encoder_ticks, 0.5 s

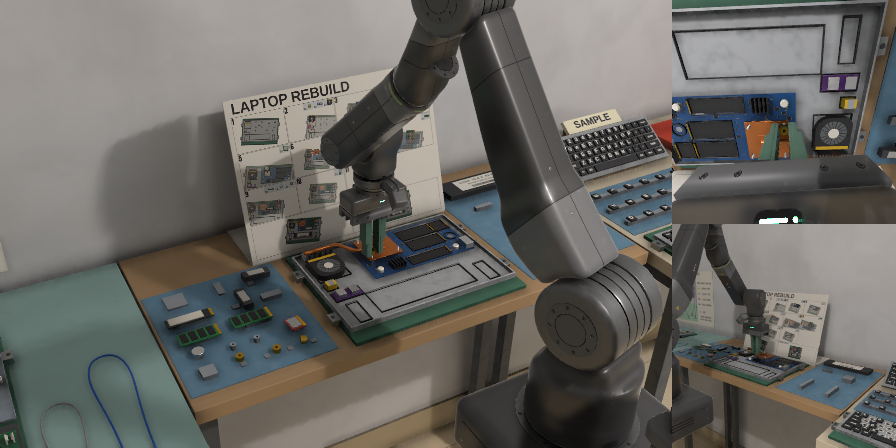R joints -15 43 93 0 45 -168, 536 57 46, 0 0 -100, -6 100 0, 13. Torso joints 433. Base. Camera -507 653 835, 76 -38 -52, -45 -89 -1
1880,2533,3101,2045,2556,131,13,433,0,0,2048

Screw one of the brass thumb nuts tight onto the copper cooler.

1880,2541,3103,2045,2546,132,0,433,0,0,2048
